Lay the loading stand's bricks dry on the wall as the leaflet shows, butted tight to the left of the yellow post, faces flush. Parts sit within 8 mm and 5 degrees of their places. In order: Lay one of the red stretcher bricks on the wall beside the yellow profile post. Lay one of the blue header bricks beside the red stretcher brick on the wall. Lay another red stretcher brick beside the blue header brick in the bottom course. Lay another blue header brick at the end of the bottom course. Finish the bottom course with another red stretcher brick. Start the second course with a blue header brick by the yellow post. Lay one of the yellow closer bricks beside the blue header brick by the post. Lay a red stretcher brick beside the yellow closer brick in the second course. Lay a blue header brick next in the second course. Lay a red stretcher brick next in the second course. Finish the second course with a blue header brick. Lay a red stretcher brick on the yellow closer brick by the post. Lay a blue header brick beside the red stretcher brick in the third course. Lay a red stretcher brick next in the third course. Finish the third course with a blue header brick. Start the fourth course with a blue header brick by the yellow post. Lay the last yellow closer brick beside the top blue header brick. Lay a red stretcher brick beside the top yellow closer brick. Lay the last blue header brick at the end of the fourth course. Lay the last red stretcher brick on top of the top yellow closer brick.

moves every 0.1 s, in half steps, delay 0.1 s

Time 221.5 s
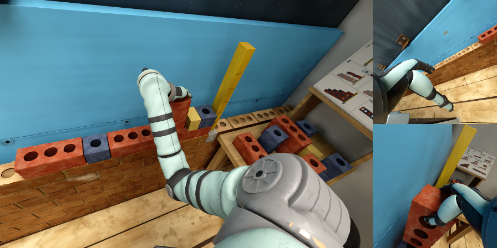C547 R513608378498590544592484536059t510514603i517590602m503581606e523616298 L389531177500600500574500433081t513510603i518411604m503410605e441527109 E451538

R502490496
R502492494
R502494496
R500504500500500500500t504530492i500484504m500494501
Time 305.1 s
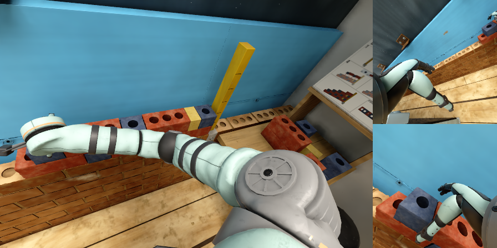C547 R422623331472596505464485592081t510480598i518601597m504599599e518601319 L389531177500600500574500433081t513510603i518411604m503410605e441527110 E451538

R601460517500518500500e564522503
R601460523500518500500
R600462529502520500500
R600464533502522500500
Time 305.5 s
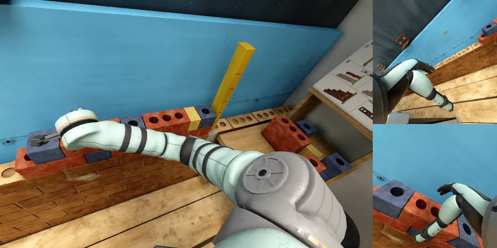C547 R441616335471596508474485595081t513479597i518599598m504599599e529605320 L388531177500600500574500433081t513510603i518411604m503410605e441527110 E451538

R602468535500524500500e556514491
R602470537500526500500e556512491
R602472537502526502500e551512487
R602476537502528502500e551512485
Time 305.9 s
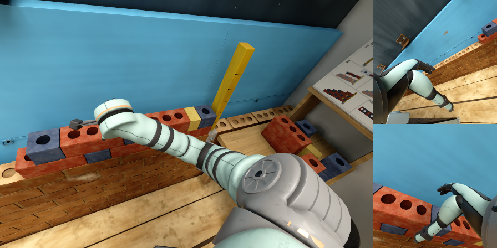C547 R462609344472595513491484598081t513479597i518599598m504599599e542608319 L388531177500600500574500433081t513510603i518411604m503410605e440528110 E451538

R602478537500528500500e547512482
R602478537500528502500e543510480
R604478537502530502500e543508480
R606480535502530500500e541506482
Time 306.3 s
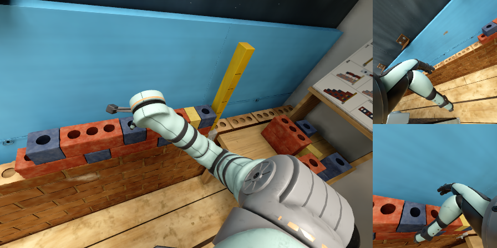C547 R484604353473594519511484598081t513479597i518599598m504599599e553611315 L388531177500600500574500433081t513510603i518411604m503410605e440527110 E451538

R604482533502530500500e541504482
R604484535502532502500e539502482
R606484533500532502500e539500482
R606484531500530502500e539498484
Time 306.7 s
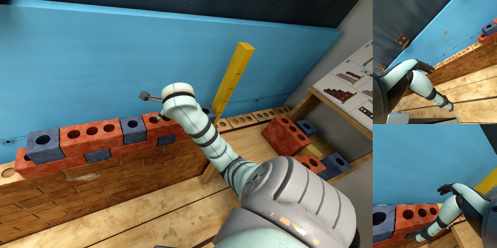C547 R506600362476594525533483593081t513479597i518599598m504599599e563612311 L388531177500600500574500433081t513510603i518411604m503410605e440527111 E451538

R606486529502530502500e541496484
R607488527502530502500e541494484
R607490525502530502500e543490484
R609490522502530500500e543488482
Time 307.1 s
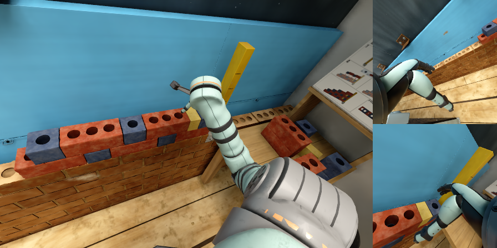C547 R529597370480593530552484584081t513479597i518599598m504599599e573611308 L388531177500600500574500433081t513510603i518411604m503410605e440527111 E451538

R611492520500530502500e543486480
R611496516500530502500e545486478
R611498512502528502500e547486474
R611498508502528500500e545484472
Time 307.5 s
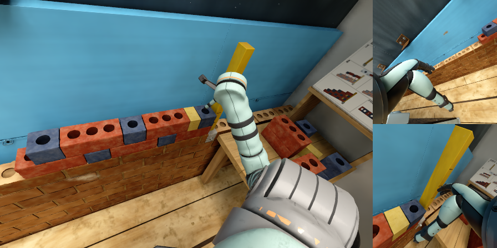C547 R552596375485593534570485570081t513479597i518599598m504599599e583608304 L388531177500600500574500433081t513510603i518411604m503410605e440527111 E451538

R610502506502526500500e545482470
R610506504502524502500e542482466
R610512500502524502500e540484464
R610516498502522502500e536484464
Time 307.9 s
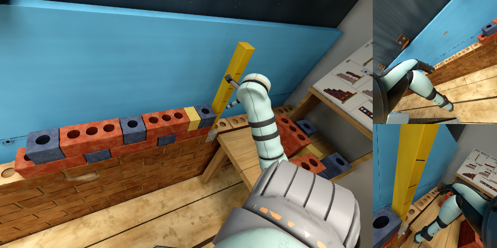C547 R576597378490592537582486556081t513479597i518599598m504599599e593604297 L388531177500600500574500433081t513510603i518411604m503410605e440527111 E451538

R608524500500520500500e532484464
R604530501500520500500e528484465
R596544503502518500500e522488469
R588558508502516500500e517494473
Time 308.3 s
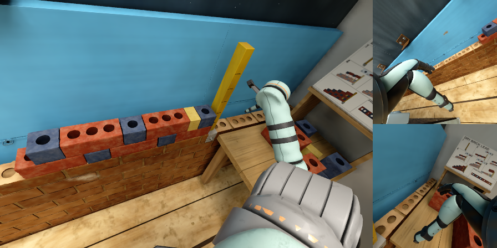C547 R599602380495592538590487543081t513479597i518599598m504599599e601601290 L388531177500600500574500433081t513510603i518411604m503410605e440527111 E451538

R567564511e509498482
R543564512502504500500e503500488
R522550507
R510532501
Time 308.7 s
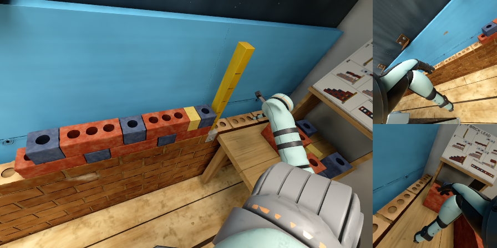C547 R614616383498592539592487536081t513479597i518599598m504599599e603600286 L388531177500600500574500433081t513510603i518411604m503410605e440527111 E451538

R502516500
R500504498
hold
hold
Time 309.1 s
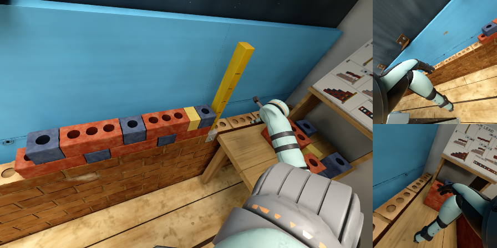C547 R615621384498592540593487536081t513479597i518599598m504599599e603600285 L388531177500600500574500433081t513510603i518411604m503410605e440527111 E451538

hold
hold
R500498500
R500500500
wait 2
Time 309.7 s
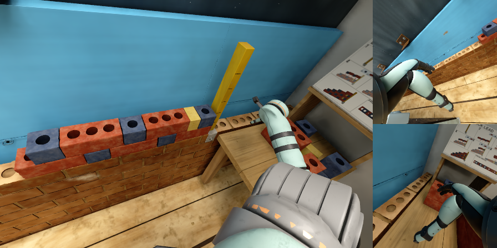C547 R615621384498592540593487535081t513479597i518599598m504599599e603600285 L388531177500600500574500433081t513510603i518411604m503410605e440527111 E451538

hold
B496496500
B489487500
B480477501
B472468501
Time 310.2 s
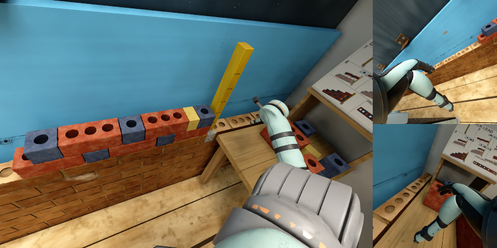C547 R616620384498592540592486535081t513479597i518599598m504599599e605600285 L388532177501600500574500433081t513510603i518411604m503410605e442527111 E451538

B466460501
B463456501
B461455501
B463457500
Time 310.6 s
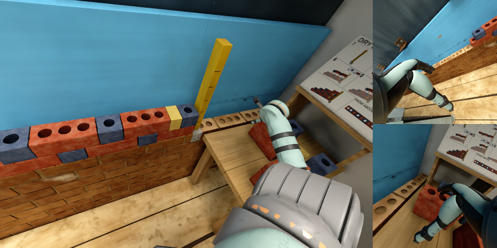C547 R615621384498592540593487535081t513479597i518599598m504599599e603600285 L389531177500600500574501433081t513510603i518411604m503410605e440527111 E451538

B467461500
B472467501
R496494498 B479476501
B488487500
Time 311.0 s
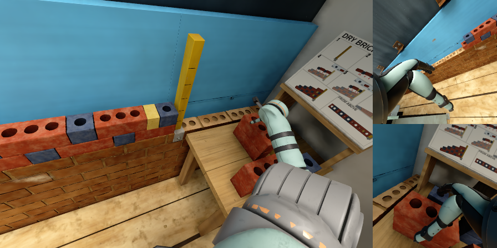C547 R614622384497592540593487536081t513479597i518599598m504599599e601601285 L388530177499600500574501433081t513510603i518411604m503410605e438527111 E451538

hold
hold
hold
hold
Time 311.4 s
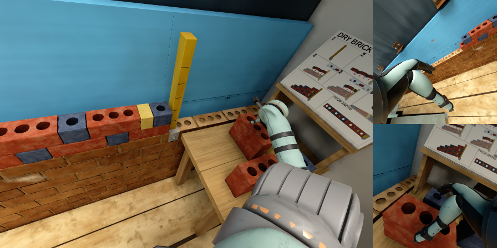C547 R614621384498592540593487535081t513479597i518599598m504599599e602601285 L388531177500600500574500433081t513510603i518411604m503410605e440528111 E451538

hold
hold
hold
hold
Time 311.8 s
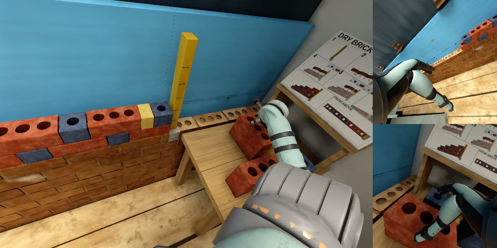C547 R614621384498592540593487535081t513479597i518599598m504599599e602601285 L388531177500600500574500433081t513510603i518411604m503410605e439527111 E451538

hold
hold
E505497
E523489
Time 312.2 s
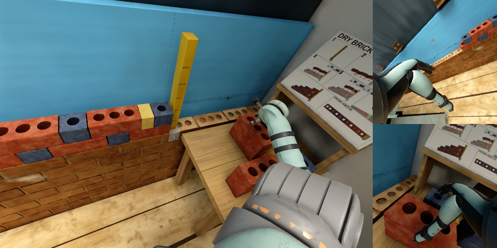C547 R615621384498592540593487535081t513479597i518599598m504599599e603601285 L388531177500600500574500433081t513510603i518411604m503410605e440527111 E451538

E543479
E549476
E536482
hold
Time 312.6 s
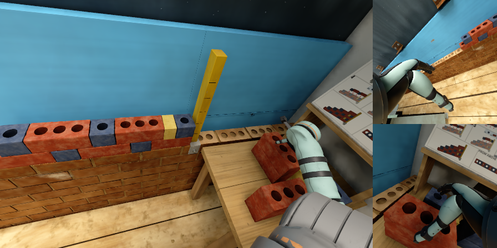C545 R638622362504592540597487520081t513479597i518599598m504599599e610601267 L381532195500600500562500422081t513510603i518411604m503410605e421528121 E461533

hold
hold
hold
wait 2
R500506498
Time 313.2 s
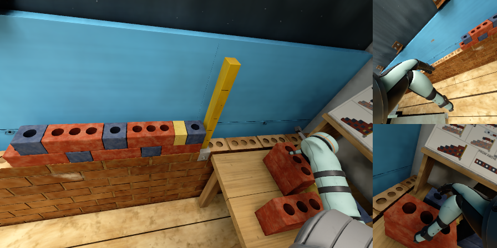C544 R644622356506592539598487516081t513479597i518599598m504599599e612602262 L380532200500600500559500419081t513510603i518411604m503410605e417528124 E463532

R500516500
R500520500
R500524498
R500526500
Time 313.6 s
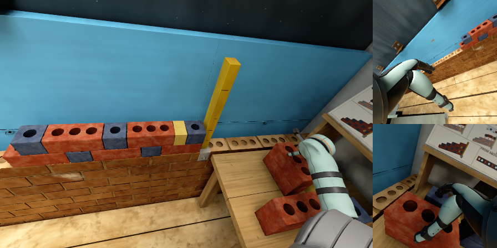C544 R644625356506592539598487516081t513479597i518599598m504599599e611602262 L380532200500600500559500419081t513510603i518411604m503410605e417528124 E463532

R502526500
R500524498
R500524498
R500526498
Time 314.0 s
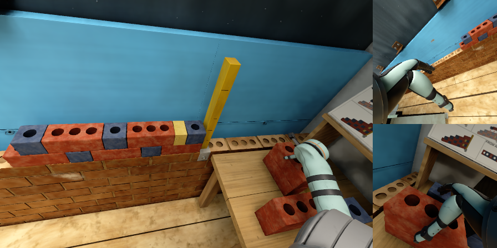C544 R644632356506592539598487516081t513479597i518599598m504599599e610604261 L380532200500600500559500419081t513510603i518411604m503410605e417528124 E463532

R500526500
R500526500
R500524498e500500500
R502520498
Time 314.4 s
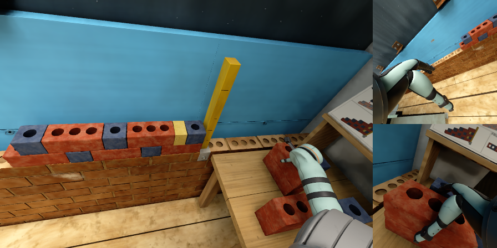C544 R644638356506592539598487516081t513479597i518599598m504599599e608606261 L380532200500600500559500419081t513510603i518411604m503410605e417528124 E463532

R502514498
hold
R500500498
Rt500502501i499500500m500498502
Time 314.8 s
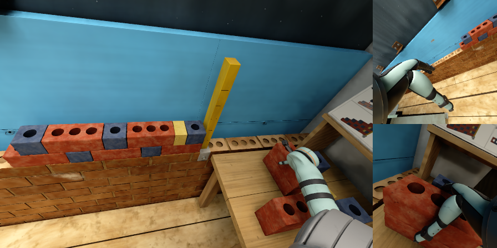C544 R644642356506592540598487516081t513479597i518600597m504599599e608606261 L380532200500600500559500419081t513510603i518411604m503410605e417528124 E463532

Rt500505503m500495503
Ri500499500m500495503
Rm500495503
Ri500499501m500495503
Ri500501500m500501500
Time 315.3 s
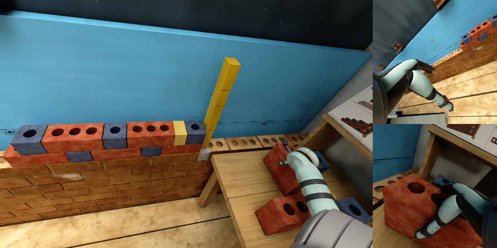C544 R644642356506592539598487516081t513484600i518600597m504595603e608606261 L380532200500600500559500419081t513510603i518411604m503410605e417528124 E463532

Ri499499500m500498500
Rt500510503i499492503m500494501
Rt500524505i499484506m500488502
Rt501535504i499478506m500485502
Ri499479505m500486501
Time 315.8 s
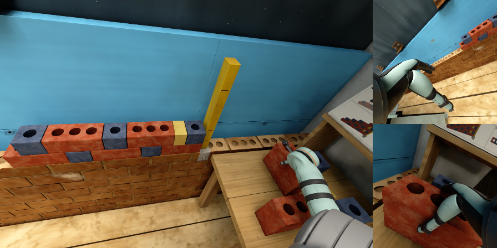C544 R644641356506592539598487516081t513495603i518596599m504591604e608605261 L380532200500600500559500419081t513510603i518411604m503410605e417528124 E463532

Rt501527501i499478506m500483502
hold
R498502500i499480505
hold
R498504500
hold
R498506500
hold
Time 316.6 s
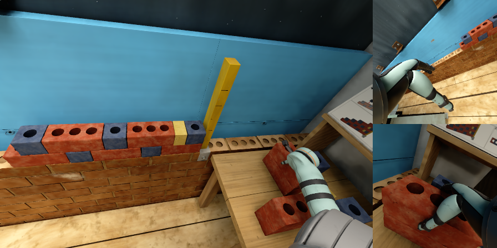C544 R644641357506592540598486516081t514496604i518593600m504590604e609605261 L380532200500600500559500419081t513510603i518411604m503410605e417529125 E463532

hold
R498508500
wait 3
R496504500
R498498500
R498492500
R498486500
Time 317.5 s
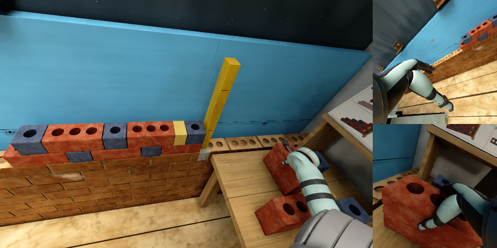C544 R644641356506592539598486516081t514496604i518593600m504590604e608605261 L380532200500600500559500419081t513510603i518411604m503410605e417529125 E463532

R498478500
R498470500
R498464500
R498466496
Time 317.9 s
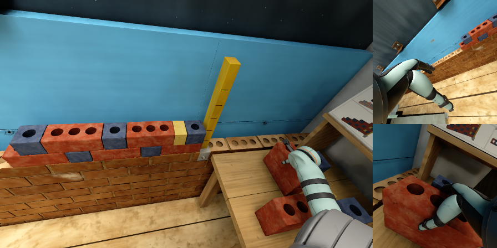C544 R644640356506592539598487516081t512496604i517591600m503590605e608605260 L380531200500600500559500419081t513510603i518411604m503410605e416528124 E463532

Rt502530500m501487501
hold
R498482496
hold
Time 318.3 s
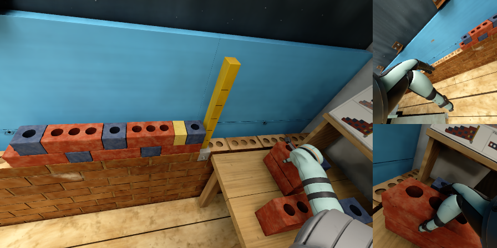C544 R643638356506592539598487516081t511495604i517589602m503588605e608605260 L380531200500600500559500419081t513510603i518411604m503410605e416528123 E463532

R498482496
R498478494
R498474494
R498458492
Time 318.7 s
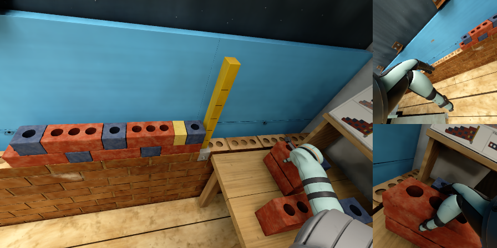C544 R643637356505592539598487516081t511496604i517590601m503589605e608605260 L380531200500600500559500419081t513510603i518411604m503410605e416528123 E463532

R498454494
R500462494
R500470494t503532500i500482504m501478499
R500484494t503537493i500474502m500475497e506494504
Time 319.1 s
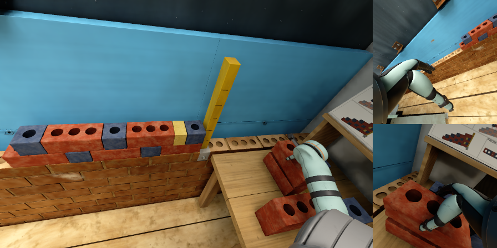C544 R643631356506591540598487516066t512504605i517581603m503585606e609604260 L380532200500600500559500419081t513510603i518411604m503410605e416529124 E463532

R500512502t503533485i500467494m500470494e504498504
Rt499498501i501501500m500500501
Rt498490505i501508500m500504502
Ri501506502m500502503
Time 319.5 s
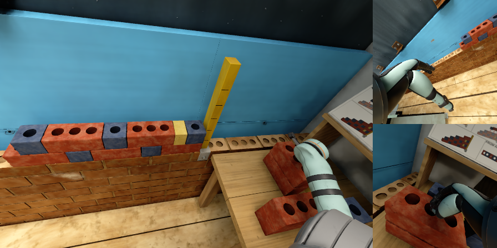C544 R644631356506592539598487516000t515542597i517553603m503555603e610603261 L380532200500600500559500419081t513510603i518411604m503410605e417528124 E463532

R500496498t499497502i500496500m500496500
Rt500502501m500495500
Rt500504500i500496500m500495500
Rt500504500i500496500m500495500
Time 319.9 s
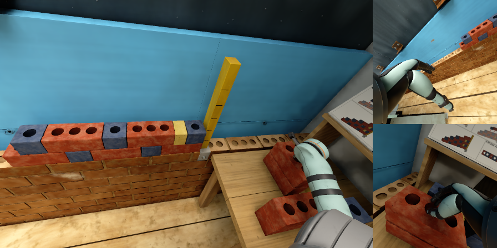C544 R644631356506592539598487516016t512530604i518559605m503558605e611603261 L380532200500600500559500419081t513510603i518411604m503410605e417528124 E463532

Rt500504500i500496500m500495500
Rt500504500i500496500m500495500
Ri500496500m500495500
Ri500496500m500495500
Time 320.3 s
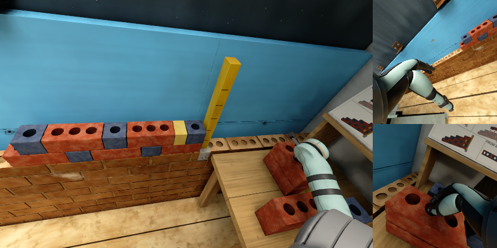C544 R644631356506592539598487516006t513535605i518555605m503552605e611603261 L380532200500600500559500419081t513510603i518411604m503410605e417528124 E463532

Rt500495500i500497500m500499500
R502494498t500486500i500504500m500507500
R504490498t500481500i500510500m500513500
R506490500t500480500i500515500m500515500
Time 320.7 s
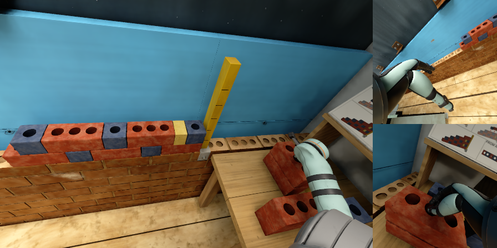C544 R644630356506592539598487516007t513532605i518552605m503551605e611603261 L380532200500600500559500419081t513510603i518411604m503410605e417528124 E463532

R506490500t500496500i500504500m500504500
R504492498500502500500t500499500m501500500
Rt500496500i500503500m500503500
Rt500489500i500510500m500510500
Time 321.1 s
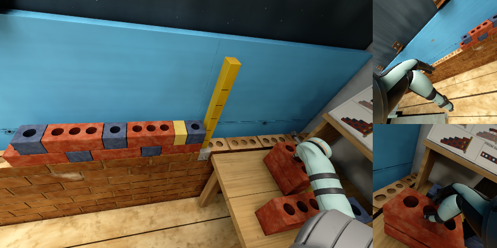C544 R645629356506592539598487515030t513519605i518561605m504561605e611603262 L380532200500600500559500419081t513510603i518411604m503410605e417528124 E463532

R500498500t500484500i500516500m500516500
Rt500482500i500517500m500517500
Rt500482499i500515500m500518500
Rt500482496i500517496m500518497
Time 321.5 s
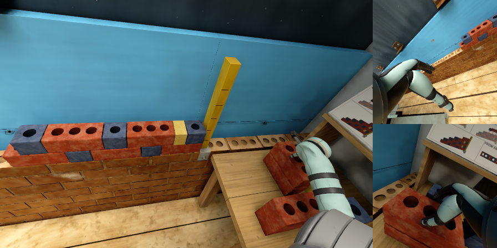C544 R645629357506592539598487515060t512503605i518576606m504576606e611603262 L380532200500600500559500419081t513510603i518411604m503410605e417528124 E463532

Rt500484494i500515494m500516495
hold
hold
hold
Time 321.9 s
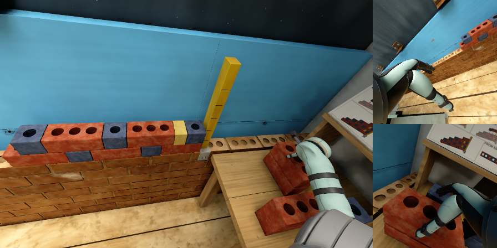C544 R645629357506592539598487515081t513483600i518595601m504596602e611603262 L380532200500600500559500419081t513510603i518411604m503410605e417528124 E463532

hold
hold
hold
R500504498500498502500t500501500
R500512498500498504500
